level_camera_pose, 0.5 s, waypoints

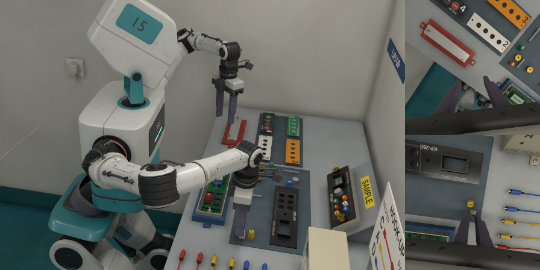R 154 919 1063, 0 100 0, -19 0 -98, 15. L 122 817 1571, 0 100 0, 57 0 -82, 60. Base. Camera 955, 2 50 87, 100 -5 0
R538730516500600500481500402015 L531704643500600500557500418060 B500500500

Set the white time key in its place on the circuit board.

R531718533500600500481500402012
